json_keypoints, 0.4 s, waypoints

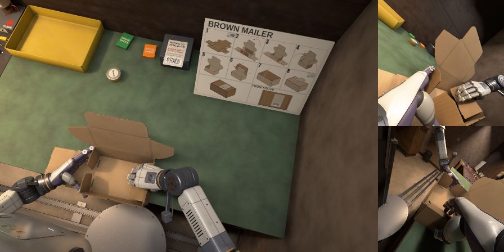R 288 -136 924, 0 7 -100, -4 100 7, 59, tips 15 29 124, 15 109 121, 5 97 125, -12 97 122, -28 97 106. L 275 55 931, 0 -100 -8, -100 0 -2, 96, tips -10 25 112, 26 -142 99, 5 -146 110, -17 -139 104, -31 -124 84. Base. Camera 208 -292 1871, 32 7 -94, 25 -97 1
{"right": {"points": [287.8, -144.5, 1043.6, 289.3, -175.1, 921.0, 286.0, -96.4, 926.8], "thumb": [15.4, 28.8, 124.0], "index": [15.2, 108.9, 121.0], "middle": [4.8, 96.7, 124.7], "ring": [-12.3, 96.7, 121.7], "little": [-27.9, 96.5, 106.4]}, "left": {"points": [274.7, 174.2, 940.4, 216.7, 54.6, 929.9, 332.7, 54.5, 932.2], "thumb": [-10.0, 25.1, 111.6], "index": [26.0, -141.9, 98.8], "middle": [4.6, -145.5, 109.6], "ring": [-16.6, -138.5, 104.2], "little": [-31.4, -124.2, 83.8]}, "base": [0.0, 0.0, 0.000]}

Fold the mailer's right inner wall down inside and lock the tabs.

{"right": {"points": [288.8, -142.4, 1041.6, 290.1, -175.7, 919.9, 286.8, -97.5, 923.7], "thumb": [15.5, 29.0, 124.0], "index": [14.2, 107.9, 121.0], "middle": [7.3, 94.4, 125.1], "ring": [-12.2, 96.0, 121.3], "little": [-28.0, 95.9, 106.2]}, "left": {"points": [274.0, 175.7, 932.5, 216.0, 55.8, 926.3, 332.0, 55.8, 925.9], "thumb": [-15.5, 22.2, 110.8], "index": [25.5, -138.6, 102.7], "ring": [-16.8, -138.2, 104.5], "little": [-33.8, -124.2, 84.1]}, "base": [0.0, -0.1, 0.000]}
